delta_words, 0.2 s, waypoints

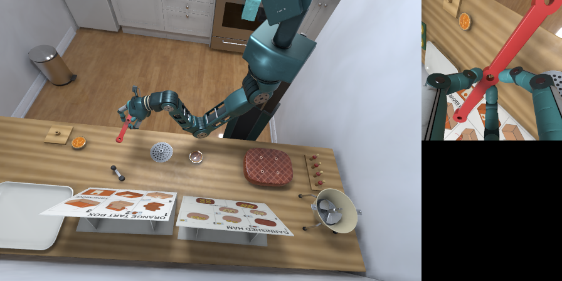R -285 742 463, -56 82 -8, 83 55 -11, 23, tips 0 -23 152, 17 10 150, -14 8 151. Base. Camera 980, 10 88 46, 99 -11 0

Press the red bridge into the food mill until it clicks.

R right 0 close 15t500515493i495489496m504491497 B500500500
